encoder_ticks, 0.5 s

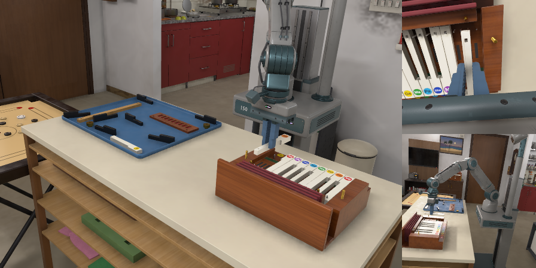R joints -23 41 11 82 -9 58 38, 571 297 140, 0 0 -100, -4 -100 0, 10. Torso joints 522. Base. Camera 1388 764 551, -69 -60 -39, -67 74 4
1784,2511,2173,2981,1950,2711,2486,10,522,0,0,2048

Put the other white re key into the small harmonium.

1780,2538,2175,2971,1946,2692,2475,0,522,0,0,2048
